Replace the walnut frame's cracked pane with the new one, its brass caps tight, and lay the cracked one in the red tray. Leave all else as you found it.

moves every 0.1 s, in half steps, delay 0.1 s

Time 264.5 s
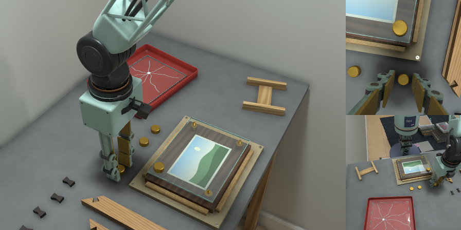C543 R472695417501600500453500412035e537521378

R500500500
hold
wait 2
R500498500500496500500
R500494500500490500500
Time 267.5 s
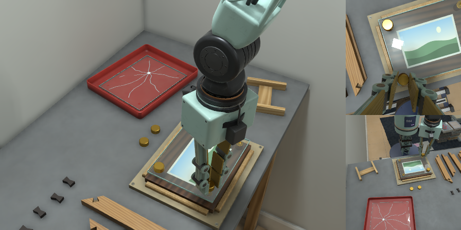C543 R525680393500600500580500560024e564487367

R500500500
hold
hold
hold
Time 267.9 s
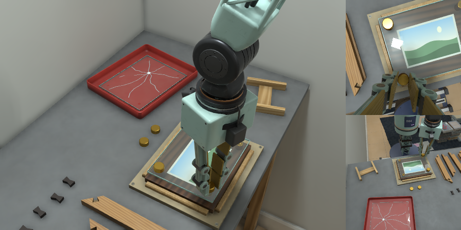C543 R525680393500600500580500560024e564487367

R500502500
R500506502
R500508502
R500508500
R500508498
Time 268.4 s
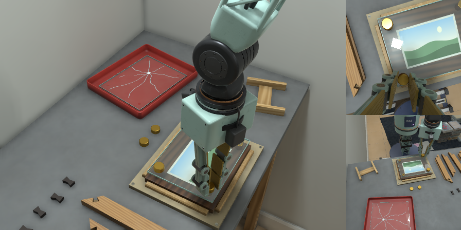C543 R525681394500600500580500560024e563488368

R500506500
R500504500
R500502500
hold
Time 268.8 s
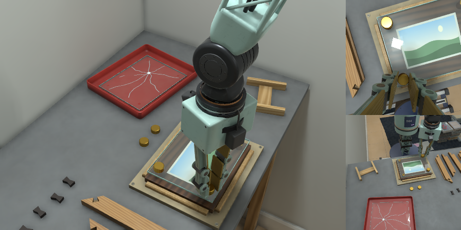C543 R525682393500600500580500560024e563489368

hold
R500502500500534500500
R500502500500568500500
R500502500500582500500
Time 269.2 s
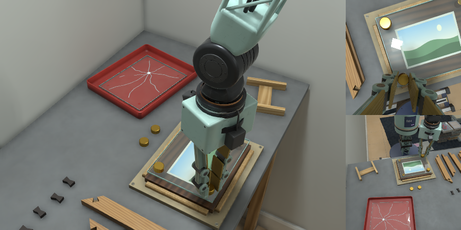C543 R525682393500600500585500552024e563489368

R500502500500584500500
R500502500500584500500
R500502500500584500500
R500502500500584500500
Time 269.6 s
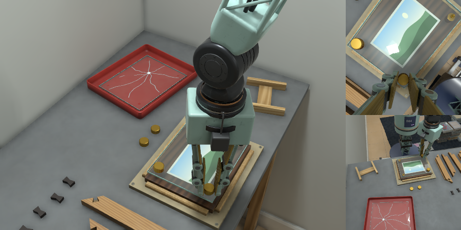C543 R525682393500600500600500493024e563489368

R500502500500584500500
R500502500500584500500
R500502500500584500500
R500502500500584500500
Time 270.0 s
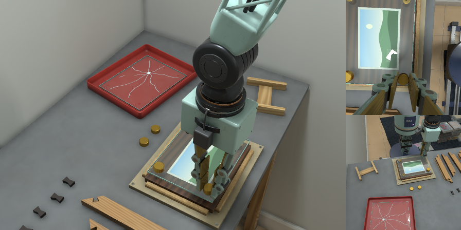C543 R525682393500600500572500431024e563489369

R500502500500584500500
R500502500500584500500
R500502500500584500500
R500502500500584500500
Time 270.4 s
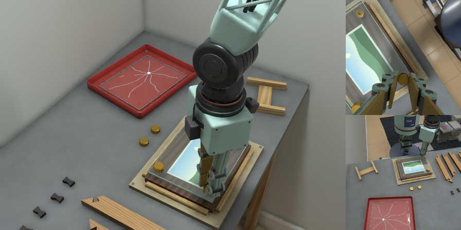C543 R525682393500600500518500402024e563489368

R500502500500582500500
R500502500500582500500
R500502500500584500500
R500502500500584500500
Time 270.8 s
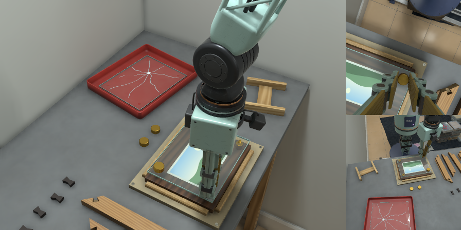C543 R525682393500600500464500407024e563489369

R500502500500584500500
R500502500500582500500
R500502500500582500500
R500502500500582500500
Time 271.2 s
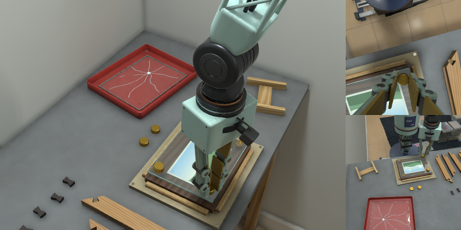C543 R525683393500600500416500445024e563489369

R500502500500582500500
R500502500500584500500
R500502500500584500500
R500502500500584500500
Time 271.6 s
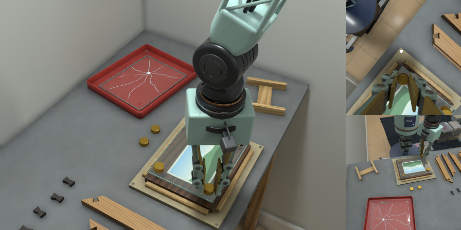C543 R525683393500600500401500512024e563489369

R500502500500582500500
R500502500500582500500
R500502500500582500500
R500502500500584500500
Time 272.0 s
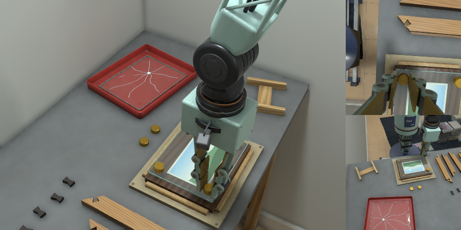C543 R525683393500600500426500568024e563489368

R500502500500582500500
R500502500500582500500
R500502500500578500510
R500502500500550500500
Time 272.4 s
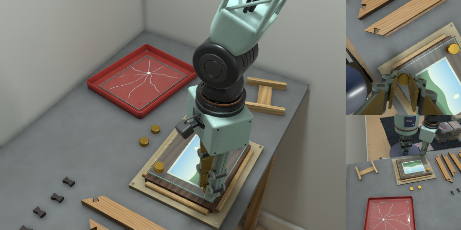C543 R525683393500600500472500596024e563489369

hold
hold
hold
hold
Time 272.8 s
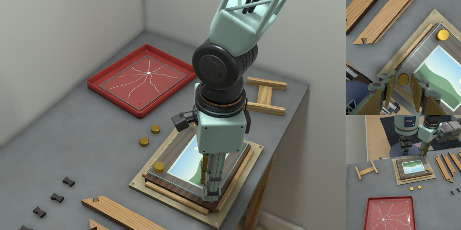C543 R525683393500600500493500600034e562489369

hold
R500500500500466500500
R500500500500430500500
R500500500500416500500
R500500500500416500500
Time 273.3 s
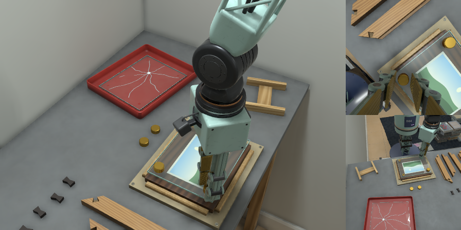C543 R525683393500600500461500592034e562489369

R500500500500418500500
R500500500500418500500
R500500500500416500500
R500500500500416500500
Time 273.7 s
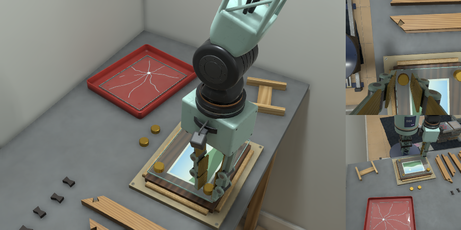C543 R525683393500600500415500552034e562489368

R500500500498418500500
R500500500498418500500
R500500500500418500500
R500500500500418500500
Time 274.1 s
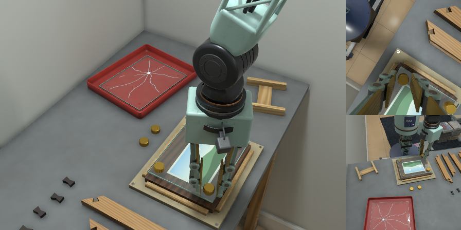C543 R525683393500600500400500501034e563489369

R500500500500418500500
R500500500500418500500
R500500498500416500500
R500500500500416500500
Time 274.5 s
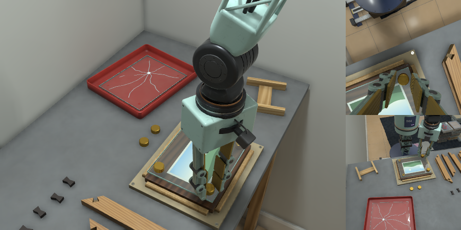C543 R525683393500600500423500436034e563489369

R500500500500418500500
R500500500500418500500
R500500500500418500500
R500500500500418500500
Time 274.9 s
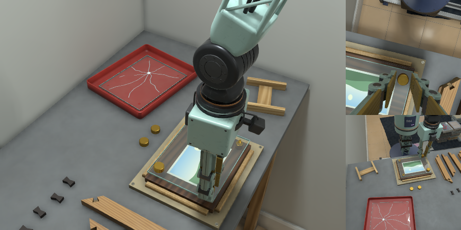C543 R525683393500600500467500406034e563489369

R500500500500418500500
R500500500500416500500
R500500500500416500500
R500500500500418500500
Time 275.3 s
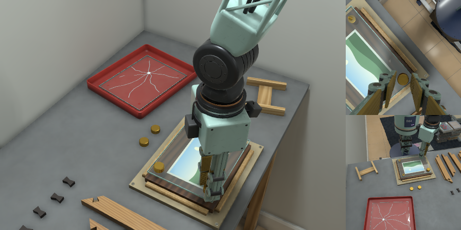C543 R525683393500600500536500407034e563489369

R500500500500418500500
R500500500500418500500
R500500500500418500500
R500500500500418500500
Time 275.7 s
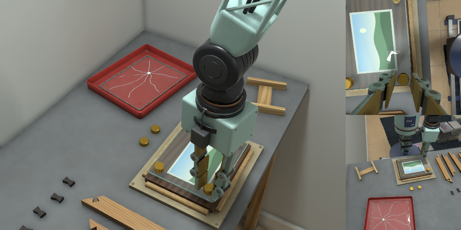C543 R525683393500600500579500439034e563489369

R500500500500416500500
R500500500500416500500
R500500500500418500500
R500500500500418500500
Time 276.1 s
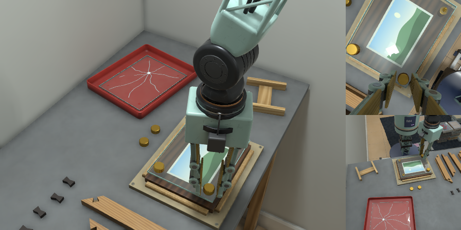C543 R525683393500600500600500504034e562489368

R500500500500418500500
R500500502500422500466
R500500502500452500500
R500500500500484500500
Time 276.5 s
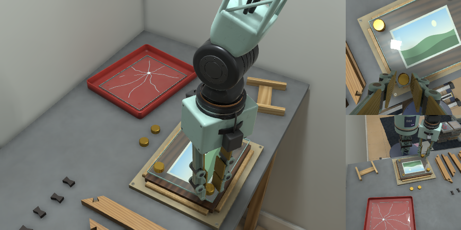C543 R525683393500600500584500554034e563489368

hold
hold
hold
hold
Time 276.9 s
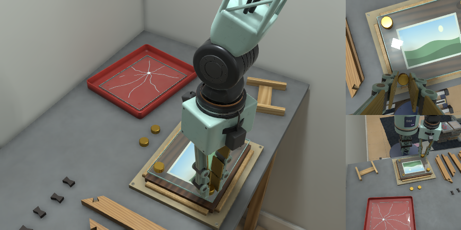C543 R525683393500600500580500560024e563489368

hold
R500500500500534500500
R500500500500568500500
R500500500500582500500
R500500500500584500500
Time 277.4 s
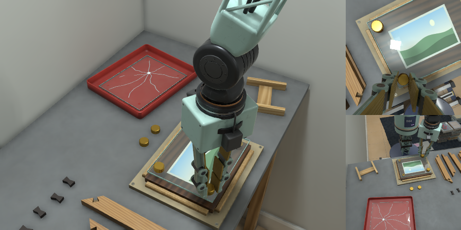C543 R525683393500600500595500531024e563489369

R500500498500584500500
R500500498500582500500
R500500500500582500500
R500500500500582500500
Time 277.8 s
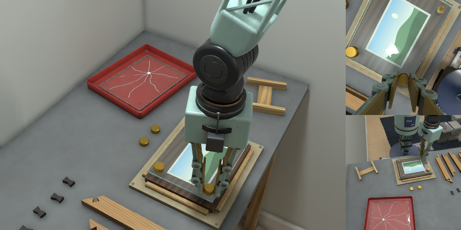C543 R525683393500600500595500470024e563489369

R500500500500582500500
R500500500500584500500
R500500500500584500500
R500500500500582500500
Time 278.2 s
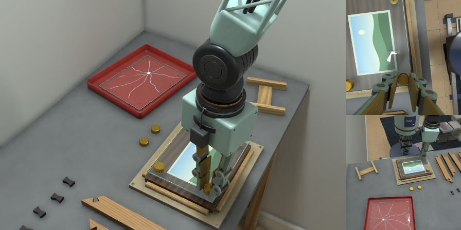C543 R525683393500600500560500420024e563489369

R500500500500582500500
R500500500500584500500
R500500500500582500500
R500500500500582500500
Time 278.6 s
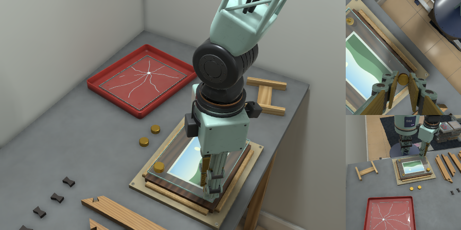C543 R525683393501600500502500400024e562489369

R500500500500582500500
R500500500500582500500
R500500500500584500500
R500500500502584500500
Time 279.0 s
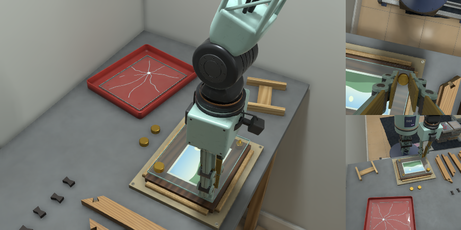C543 R525683393500600500450500413024e563489369

R498500500500582500500
R498500500500582500500
R500500500500582500500
R500500500502584500500
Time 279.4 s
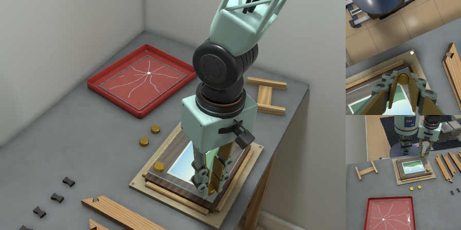C543 R525683393501600500406500466024e562489369

R500500500500584500500
R500500500500584500500
R500500500500582500500
R500500500500582500500
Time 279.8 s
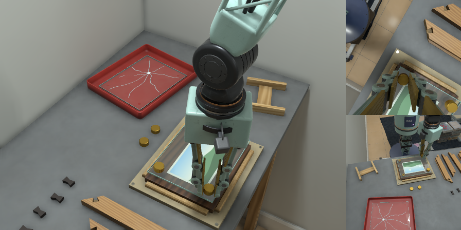C543 R525683393500600500404500527024e562489369

R500500500500584500500
R500500500500584500500
R500500500500582500500
R500500500500582500500
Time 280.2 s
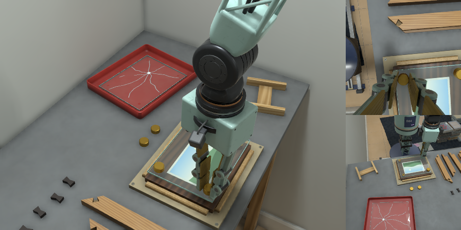C543 R525683393500600500438500578024e563489369

R500500500500582500500
R500500500500576500510
R500500500500548500500
R500500498500518500500
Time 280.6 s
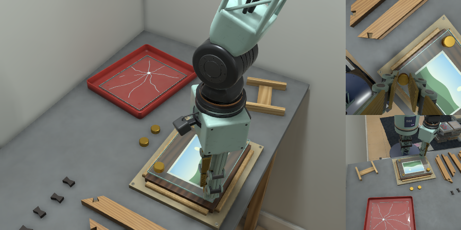C543 R525683393500600500490500600025e562489369

hold
R500500500
hold
hold
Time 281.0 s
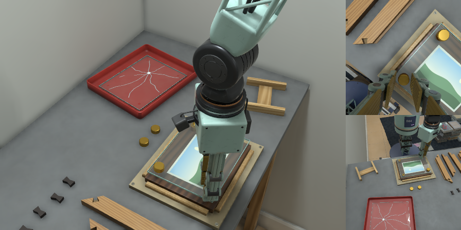C543 R525683393500600500493500600034e562489369

hold
R500500500500466500500
R500500500500430500500
R500500500500416500500
R500500500500416500500
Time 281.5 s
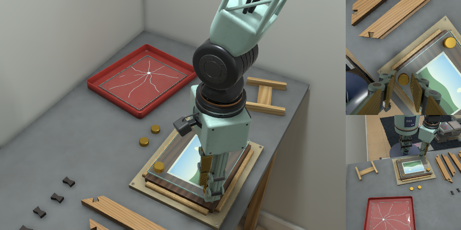C543 R525683393500600500461500592034e562489369

R500500500500418500500
R500500500500418500500
R500500500500418500500
R500500500500418500500
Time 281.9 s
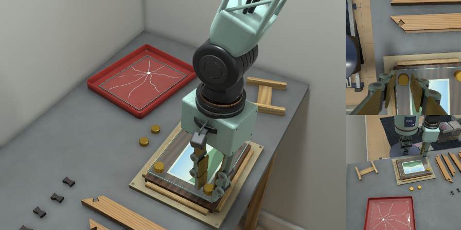C543 R525683393500600500415500552034e562489369

R500500500500416500500
R500500500500416500500
R500500500500418500500
R500500500500418500500
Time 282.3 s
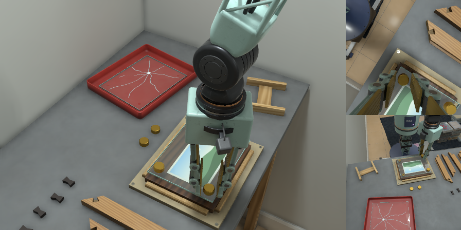C543 R525683393500600500400500493034e562489369

R500500500500418500500
R500500500500418500500
R500500500500418500500
R500500500500418500500
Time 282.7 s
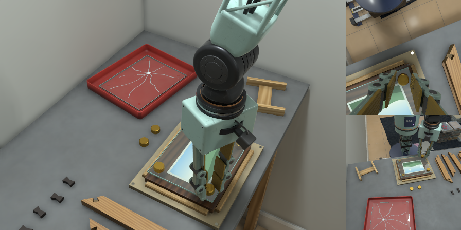C543 R525683393500600500423500436034e562489369

R500500500500416500500
R500500500500418500500
R500500500500418500500
R500500500500418500500
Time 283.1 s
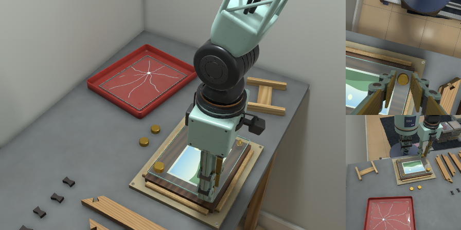C543 R525683393500600500475500403034e563489369

R500500500500418500500
R500500500500418500500
R500500500500416500500
R500500500500416500500
